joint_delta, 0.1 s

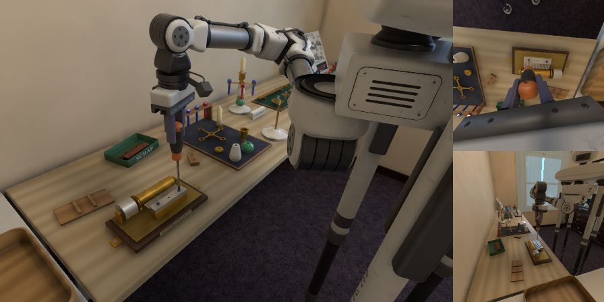R joints 77 102 -68 133 114 -97 -117, 559 -39 1034, 2 0 -100, 4 100 0, 31. Torso joints 627. Base. Camera 277 458 1348, 25 -81 -54, -95 -32 5

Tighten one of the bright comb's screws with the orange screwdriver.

R516549478499518546738469 B500500500
